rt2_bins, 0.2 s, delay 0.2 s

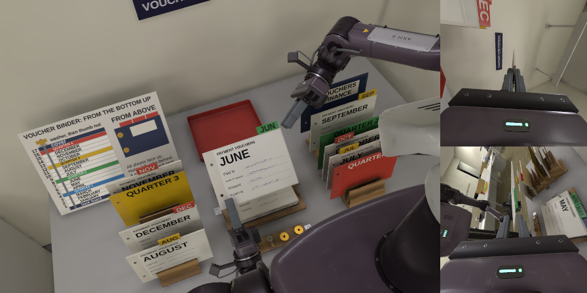R 500 -89 322, -46 80 -38, 64 -1 -77, 16. L 386 117 237, 83 0 56, -56 0 83, 4. Base. Camera 6 198 1034, 56 -12 -82, -33 -94 -9

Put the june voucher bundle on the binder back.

0 125 147 107 113 87 137 217 137 114 104 128 163 128 255 128 128 128
